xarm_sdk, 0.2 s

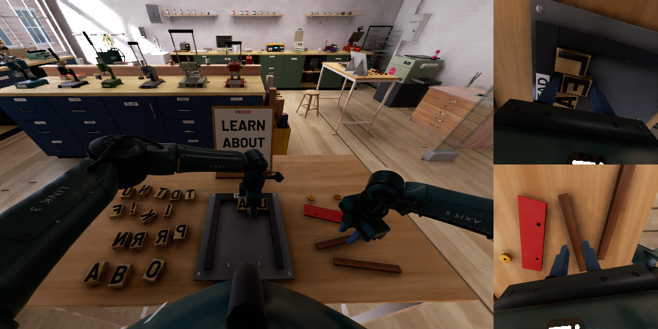R 359 -304 53, 0 0 -100, -98 -21 0, 27. L 471 -21 32, 0 0 -100, -100 -1 0, 55. Base. Head 0 40. Camera 114 0 534, 77 0 -64, 0 -100 0
right.set_servo_cartesian([358.6, -303.9, 52.9, 179.8, -0.1, -77.6])
right.set_gripper_position(206)
left.set_servo_cartesian([470.8, -20.9, 31.9, -179.9, 0.1, -89.6])
left.set_gripper_position(426)
base.move(0.0, 0.0, 0.0)
head.move(0.0, 40.1)

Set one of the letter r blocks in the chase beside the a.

right.set_servo_cartesian([358.4, -304.0, 53.1, 179.8, -0.1, -77.6])
left.set_servo_cartesian([470.8, -20.9, 35.8, -180.0, 0.1, -89.6])
base.move(-0.2, 0.2, 0.0)
